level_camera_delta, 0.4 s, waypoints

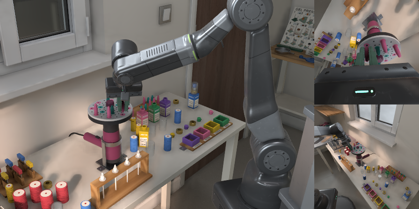R -101 565 1070, -7 93 35, -98 0 -20, 11. Base. Camera 831, 1 46 89, 100 -2 0

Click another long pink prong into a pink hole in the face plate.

R499512501500500500489
